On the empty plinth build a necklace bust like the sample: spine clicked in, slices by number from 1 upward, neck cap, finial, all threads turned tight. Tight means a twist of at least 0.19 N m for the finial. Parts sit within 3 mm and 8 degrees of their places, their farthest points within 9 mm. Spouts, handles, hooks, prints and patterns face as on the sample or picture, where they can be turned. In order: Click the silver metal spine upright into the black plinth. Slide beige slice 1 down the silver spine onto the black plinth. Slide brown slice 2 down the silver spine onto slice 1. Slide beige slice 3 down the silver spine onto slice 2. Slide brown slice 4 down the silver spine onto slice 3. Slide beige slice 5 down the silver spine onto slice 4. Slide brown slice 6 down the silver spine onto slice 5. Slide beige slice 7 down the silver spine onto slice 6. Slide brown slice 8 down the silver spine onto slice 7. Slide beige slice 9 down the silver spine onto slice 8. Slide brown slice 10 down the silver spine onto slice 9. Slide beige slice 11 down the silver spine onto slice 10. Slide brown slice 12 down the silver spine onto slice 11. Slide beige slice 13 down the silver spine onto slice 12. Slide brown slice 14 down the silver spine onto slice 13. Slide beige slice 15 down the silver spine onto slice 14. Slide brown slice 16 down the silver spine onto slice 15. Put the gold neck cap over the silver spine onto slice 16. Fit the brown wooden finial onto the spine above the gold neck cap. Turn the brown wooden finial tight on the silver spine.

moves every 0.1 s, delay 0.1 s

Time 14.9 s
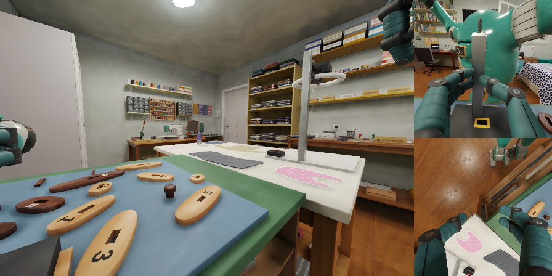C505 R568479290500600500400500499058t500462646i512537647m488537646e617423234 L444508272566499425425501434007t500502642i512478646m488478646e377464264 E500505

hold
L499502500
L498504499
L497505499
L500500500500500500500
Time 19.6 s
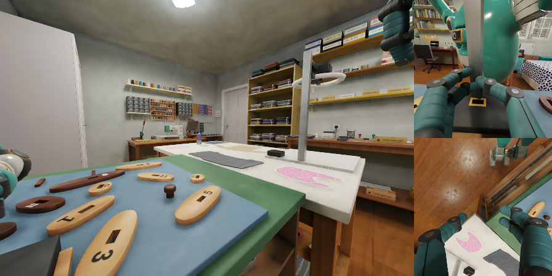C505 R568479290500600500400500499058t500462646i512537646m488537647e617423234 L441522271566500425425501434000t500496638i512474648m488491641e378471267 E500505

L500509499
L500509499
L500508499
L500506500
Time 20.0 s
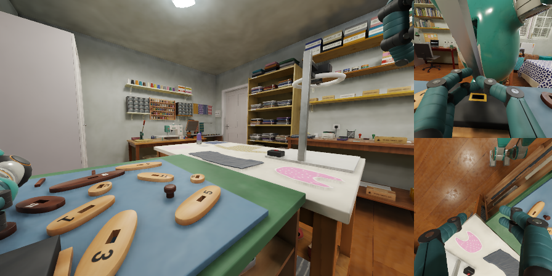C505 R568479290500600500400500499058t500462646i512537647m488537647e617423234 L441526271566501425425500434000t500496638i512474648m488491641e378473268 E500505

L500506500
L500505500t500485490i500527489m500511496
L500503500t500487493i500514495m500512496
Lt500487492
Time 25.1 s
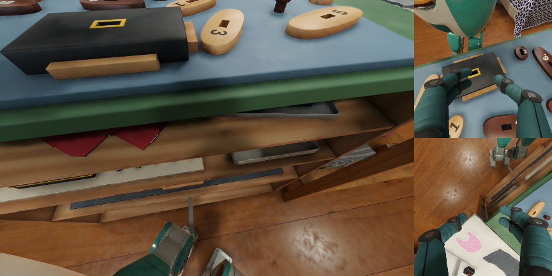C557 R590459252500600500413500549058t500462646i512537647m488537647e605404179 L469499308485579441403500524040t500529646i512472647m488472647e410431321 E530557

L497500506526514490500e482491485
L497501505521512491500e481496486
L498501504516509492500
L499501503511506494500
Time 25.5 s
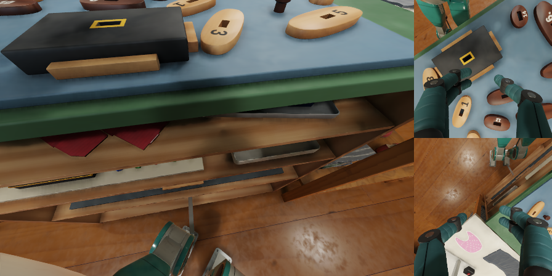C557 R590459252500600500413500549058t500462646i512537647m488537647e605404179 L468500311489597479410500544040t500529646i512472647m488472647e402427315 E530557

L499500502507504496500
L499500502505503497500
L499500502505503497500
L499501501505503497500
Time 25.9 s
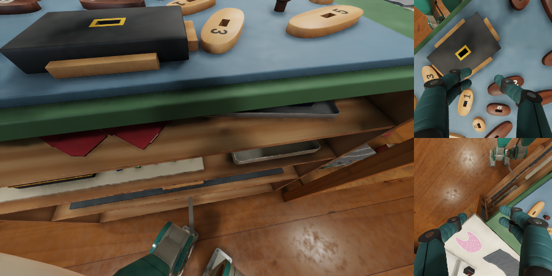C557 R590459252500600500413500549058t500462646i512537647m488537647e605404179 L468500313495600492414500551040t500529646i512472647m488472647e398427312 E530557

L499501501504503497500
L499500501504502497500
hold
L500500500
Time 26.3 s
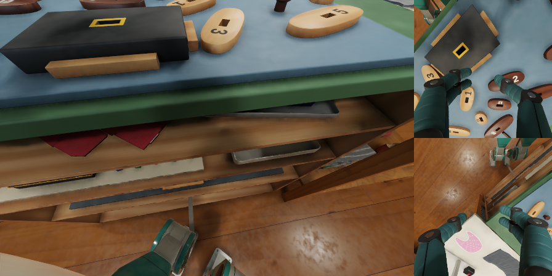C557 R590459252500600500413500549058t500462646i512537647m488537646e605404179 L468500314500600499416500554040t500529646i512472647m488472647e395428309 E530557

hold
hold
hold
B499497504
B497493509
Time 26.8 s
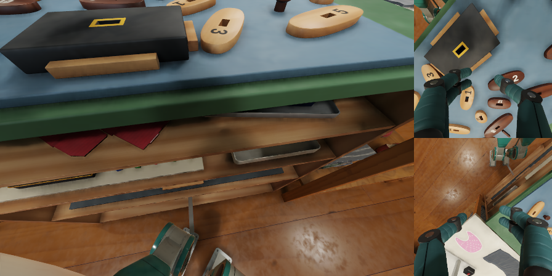C557 R590459252500600500413500549058t500462646i512537647m488537646e605404179 L468500314500600500416500554040t500529646i512472647m488472647e394428309 E530557

B494488516
B492483522
B490478527
B489474532
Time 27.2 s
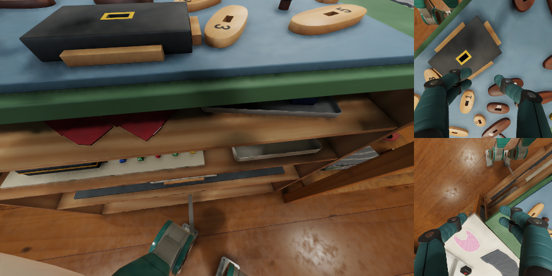C557 R590459252500600500413500549058t500462646i512537646m488537646e604403179 L468500314500600500416500554040t500529646i512472647m488472647e395428311 E530557

B488471536
B486467541
B485465544
B485463546
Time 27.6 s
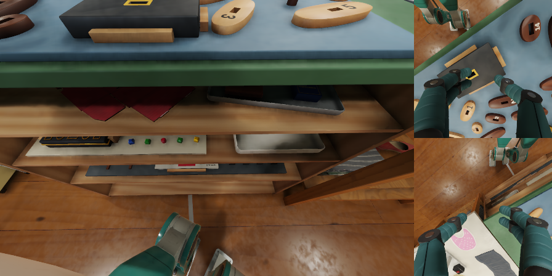C557 R590459252500600500413500549058t500462646i512537647m488537647e603403179 L468500314500600500416500554040t500529646i512472647m488472647e395428312 E530557

B485462548
B484462549
B484462548
B484463547
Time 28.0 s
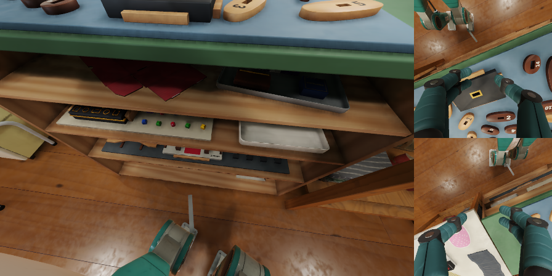C557 R590459252500600500413500549058t500462646i512537647m488537646e603403179 L468500314500600500416500554040t500529646i512472647m488472647e395428313 E530557

B485464545
B486466542
B487469539
B488472536
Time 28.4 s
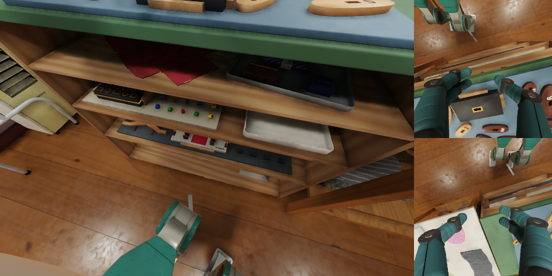C557 R590459252500600500413500549058t500462646i512537646m488537646e603403179 L468500314500600500416500554040t500529646i512472647m488472647e395428312 E530557

B490476531
B491480526
B493484520
B495489514
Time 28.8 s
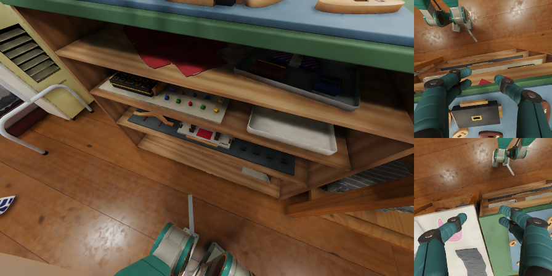C557 R590459252500600500413500549058t500462646i512537646m488537646e604404179 L468500314500600500416500554040t500529646i512472647m488472647e394428311 E530557

B497494508
hold
hold
hold
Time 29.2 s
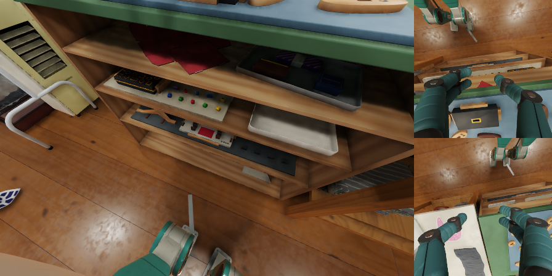C557 R590459252500600500413500549058t500462646i512537647m488537646e605404179 L468500314500600500416500554040t500529646i512472647m488472647e394428309 E530557

hold
hold
hold
hold
R507514494500502500500t500504500i500497500m500497500 L495516500500509500500
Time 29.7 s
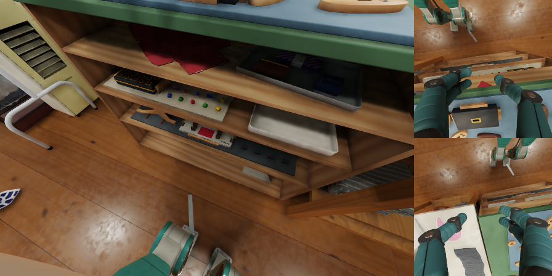C557 R590459252500600500413500549058t500462646i512537646m488537646e605404179 L468500314500600500416500554040t500529646i512472647m488472647e394428309 E530557

R515529488500504500500t500512500i500488500m500488500 L491534500500518500500
R520539483500505500500t500512500 L488546501500524500500
R522543481500506500500t500512500i500488500m500488500 L486551501500527500500
R525548479500507500500t500506498i500496499m500496499 L484558501500531499500
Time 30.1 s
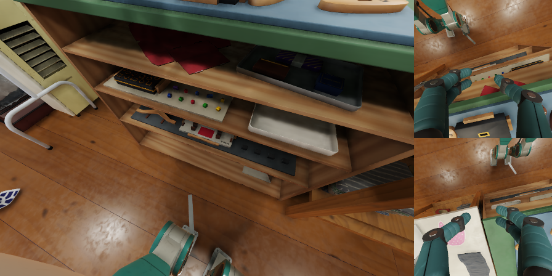C557 R595469248500600500415500553041t500471646i512529647m488529647e610411175 L464512314500600500430500571040t500529646i512472647m488472647e393431310 E530557

R528553477500508500500t500516495i500489497m500489497 L482563501500534499500
R529556476500508500500t500504499i500498500m500498500 L482564501500535500500e509516513
R529556476500507500500t500512497i500491498m500491498 L482563501501534500500e512518515
R529556475500508499500t500494503i500502502m500502502e505567473 L482564501501534499500e515522518
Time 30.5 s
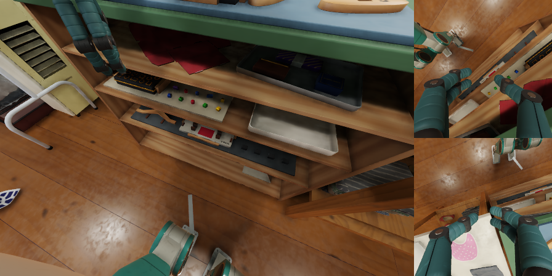C557 R607492239500600500421500562018t500484643i512519645m488519645e620435165 L457538314500600499471501596040t500529646i512472647m488472647e395439314 E530557

R529555475500508499500i500502501m500502501 L482565501500534499500
R529554475500508499500t500492502 L482564502500535499500
R529555476500508499500 L481564501501535500500
R530555476499508499500 L482564501501534500500
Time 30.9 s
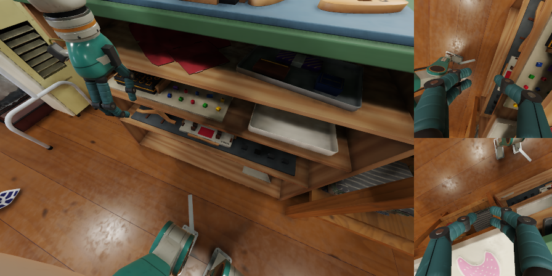C557 R620516228499600500429499570024t500479646i512520646m488520646e620460153 L449567315500600499523501597040t500529646i512472647m488472647e402450321 E530557

R530556476499508499500 L483563502500533500500e512545505
R529555476500507499500 L484557502500530499500
R527552477500507499500 L485550501501527499500
R523545480500506499500 L488543501501524500500e506534496
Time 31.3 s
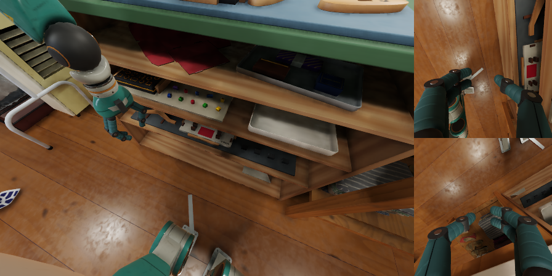C557 R632540218500600500438500578026t500478645i512521646m488521646e615471146 L442593315500600499566501575040t500529646i512472647m488472647e408469324 E530557

R519536484500505500500 L491535501501519500500e506528496
R515528488500504500500 L493524501500513500500e504519497
R512522491500503499500 L496515501500508500500
R508515493500502499500 L497510500500505500500
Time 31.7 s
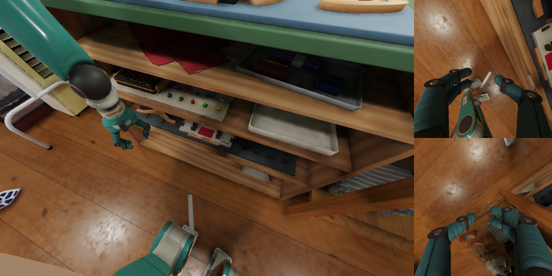C557 R641557211499600500444500583026t500478645i512521646m488521646e612478145 L437609315500600500585500553040t500529646i512472647m488472647e411480323 E530557

R506511495500502500500 L497510500501505500500
R505509496 L497511500500506500500
R505509496500501500500 L498511501500506500500
R505509496500501499500 L498510501500506500500
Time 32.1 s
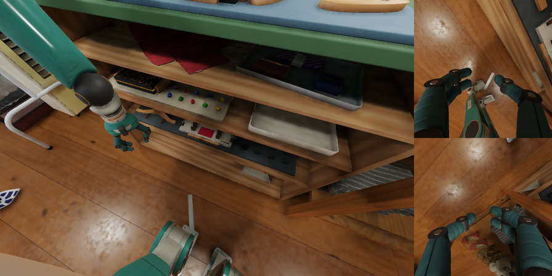C557 R644562209500600500446500584026t500478645i512521646m488521646e611481145 L436613315500600500589500546040t500529646i512472647m488472647e413484322 E530557

R505509496500501499500 L496511500500505500500
R505509496500502500500 L497511500500506499500
R505510496 L497510500500505500500e498509495
R504510497500501500500 L498506500500503500500e497506496
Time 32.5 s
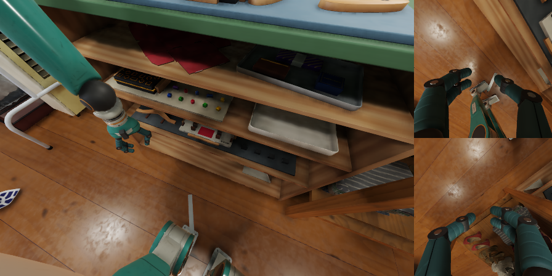C557 R646566207500600500448500585026t500478645i512521646m488521646e611483145 L435618315500600500593500538040t500529646i512472647m488472647e415488322 E530557

R504508496500501500500
R503505497
R501502499
hold
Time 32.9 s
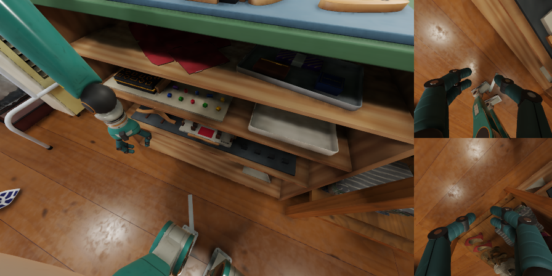C557 R648570205500600500449500586026t500478645i512521646m488521646e610485146 L434620315500600500594500535040t500529646i512472647m488472647e414489321 E530557

hold
R500501500 L500501499
R500505499e501501500 L499505498e493507496
R499510498e502504501 L499511497e487514494
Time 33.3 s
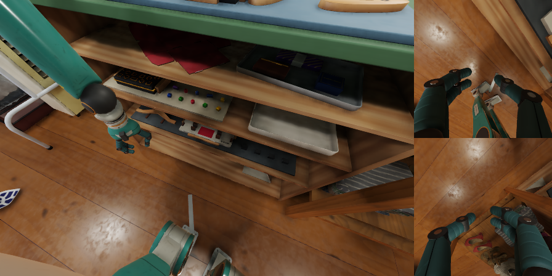C557 R648570206500600500449500586026t500478645i512521646m488521646e610485146 L434620315500600500594500535040t500529646i512472647m488472647e414489320 E530557

R499515498499500500500e503508501 L498515497499500501500e484520494
R499517499e503512501 L499517499e484523496
R500521500e503515501 L500521500e485526496
R500523500e503517502 L501524500e487528495
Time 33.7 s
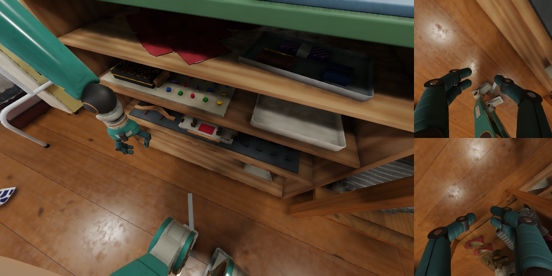C557 R648569205500600498449501586026t500478645i512521646m488521646e612481147 L434619315499600498594502535040t500529646i512472647m488472647e409489319 E530557

R501526501e502519502 L500526501e490530494
R501525501e502519502 L500525502e491528495
R501523500e502519502 L501523501e492526496
R500521500e502518501 L501521500e493524497
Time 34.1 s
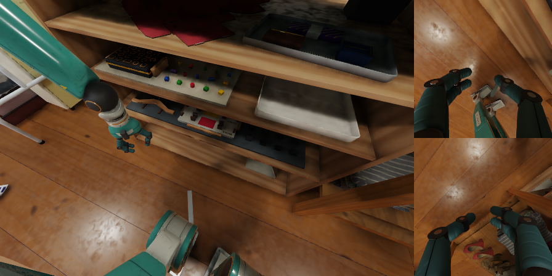C557 R649569207500600499449501586026t500478645i512521646m488521646e614478149 L435619316499600499594502535040t500529646i512472647m488472647e405491318 E530557

R500520501e501518501 L500521501e494523497
R500520501e501518501 L501521501e495523496
R500520500e501517501 L501520501e495522497
R500520500e501517501 L500520500e496522497
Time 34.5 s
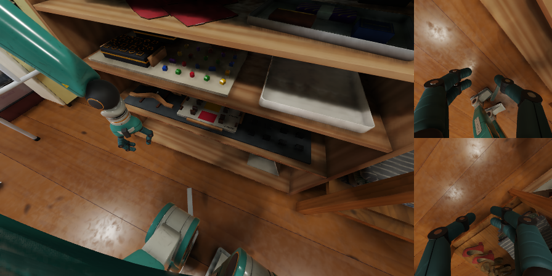C557 R649568208500600499449501586026t500478645i512521646m488521646e615476150 L435618317499600499594502535040t500529646i512472647m488472647e403492318 E530557

R500520500e501517501 L500520501e496521497
R500519501e501517501 L501519501e496521497
R500521500e501518501 L500521500e496522497
R500520500e501518501 L500521500e497522497
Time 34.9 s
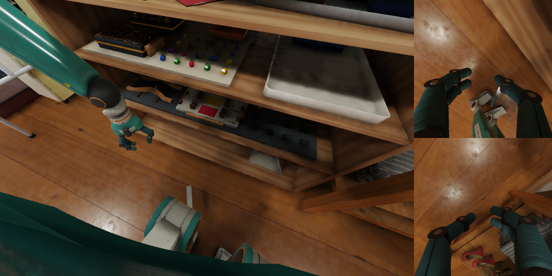C557 R650568209500600499449501586026t500478645i512521646m488521646e616474152 L436618318499600499594501535040t500529646i512472647m488472647e402492317 E530557

R501519500e501517501 L500519500e497521497
R501520500e501517501 L501520501501500499500e497521497
R500521500e501518501 L501521501e497522498
R500522501e501519501 L500522500e497524497
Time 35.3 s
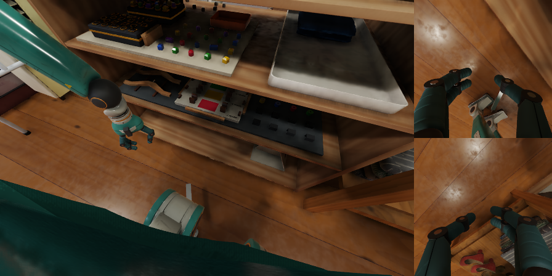C557 R650569209500600499449501586026t500478645i512521646m488521646e616474153 L436619319500600499594501535040t500529646i512472647m488472647e401494316 E530557

R500522501e501519501 L500522500e497524497
R500522501e501519501 L501522500e497525497
R500522500e501519501 L501522500e497524497
R500521500e501518501 L500522500e497524497
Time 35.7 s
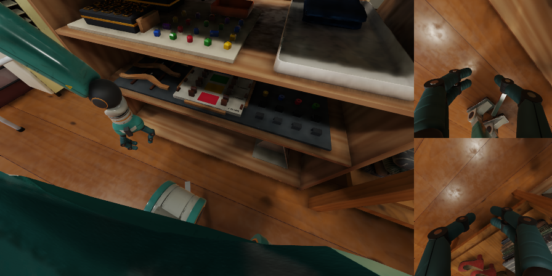C557 R650569210500600499449501586026t500478645i512521646m488521646e617473153 L436619319500600499594501535040t500529646i512472647m488472647e400494315 E530557

R500521500e501518501 L500522501e497524497
R501521500e501518501 L500521500e496523497
R501520500501500500500e500518501 L501520501e495523496
R500518501e500517500 L500518501e494522496
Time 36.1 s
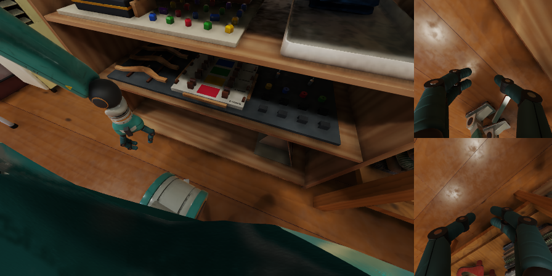C557 R650569209500600499449501586026t500478645i512521646m488521646e617471154 L436619319500600499594500535040t500529646i512472647m488472647e398495314 E530557

R500515501e500515499 L501514501e494519497
R500511500e500511500 L501511501e494515496
R500506500e500506500 L500507501e495510494
L500502501e497504494
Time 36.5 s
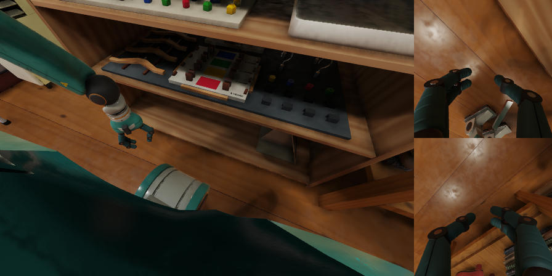C557 R650566209500600500449500586026t500478645i512521646m488521646e617469153 L436616319500600500594501535040t500529646i512472647m488472647e396495312 E530557

hold
hold
hold
L500501500
E350500
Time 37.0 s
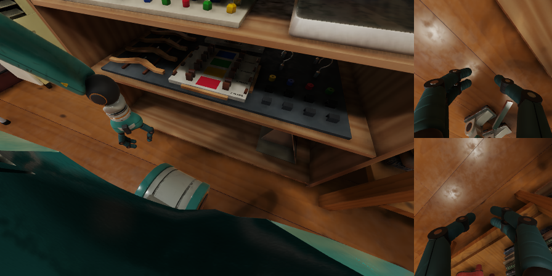C557 R650566209500600500449500586026t500478645i512521646m488521646e617469153 L436616319500600500594500535040t500529646i512472647m488472647e395496310 E530557

hold
hold
hold
hold
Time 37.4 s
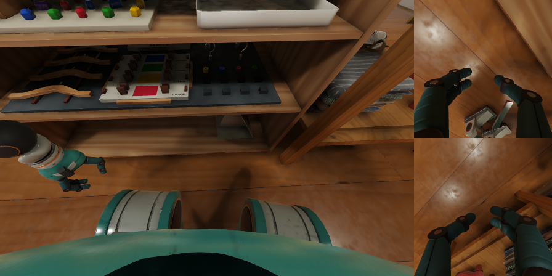C557 R644566280500600500415500553026t500478645i512521646m488521646e640469215 L403616280500600499567501574040t500529646i512472647m488472647e371496253 E503557

hold
L512504499500502500500t500498500i500501500
L526509497500503500500t500492498i500505499m500505499
L541514495500505500500t500497500i500503500m500503500
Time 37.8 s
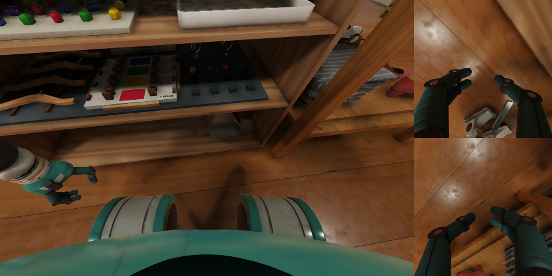C557 R641566286500600500413500549026t500478645i512521646m488521646e641469222 L403617275500600499564501576040t500529646i512472647m488472647e371498247 E500557

L550517494500507501500t500492498i500506499m500506499
L556519494500508501500t500502500i500500501m500501500
L557519494500507501500i500499500e533537503
L557518494499507500500t500504501
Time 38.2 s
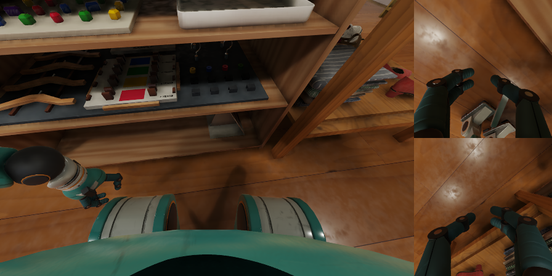C557 R641566287500600500413500549026t500478645i512521646m488521646e641469222 L423624272499600499571501570029t500522644i512477646m488476646e380511245 E500557

L550517494499507501500i500499500
L538513495500505501500
L528509497500503500500
L518506498500502500500
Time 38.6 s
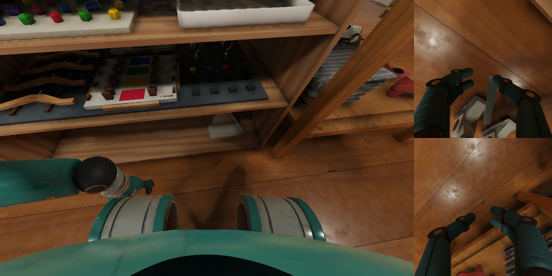C557 R641566286500600500413500549026t500478645i512521646m488521646e641469222 L444631270498600499577503563034t500526645i512475647m488476646e394524247 E500557

L512504499500502500500
L510503499
L509503499500501500500
L506503499500501500500
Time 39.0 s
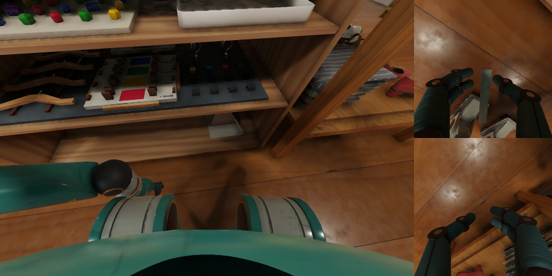C557 R641566286500600500413500549026t500478645i512521646m488521646e641469222 L451633270498600499579503561034t500526645i512475647m488476646e399527247 E500557

L503502499
hold
L501500499
hold
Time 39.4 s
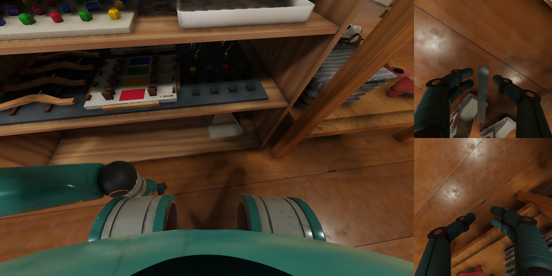C557 R641566286500600500413500549026t500478645i512521646m488521646e641469222 L453634269498600499580503561034t500526645i512475647m488476646e401528247 E500557

hold
L501507500
L502513499
L502515499
L501513500
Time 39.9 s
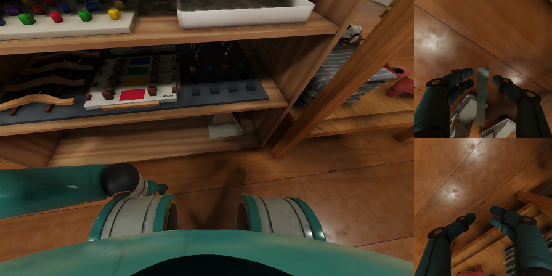C557 R641566286500600500413500549026t500478645i512521646m488521646e641469222 L453636269498600498579503561034t500526645i512475647m488476646e403529247 E500557

L500512500
L500510500
L500506500
hold
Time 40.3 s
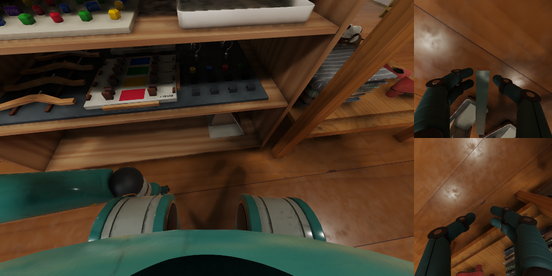C557 R641566286500600500413500549026t500478645i512521646m488521646e641469222 L453642269498600498580503561034t500526645i512475647m488476646e406531247 E500557

L500500500
hold
Le499499505
Le497497516
Le497494526
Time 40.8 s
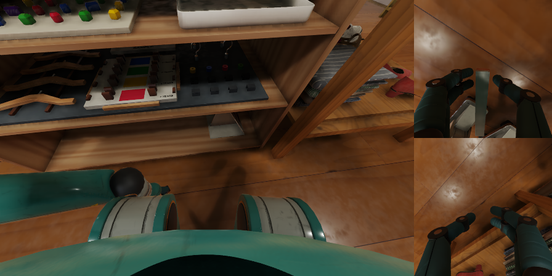C557 R641566286500600500413500549026t500478645i512521646m488521646e641469222 L454642269498600498580503561034t500526645i512475647m488476646e406531248 E500557

Le498493529
Le500493530
L499500499e502493530
L500500499e505493530
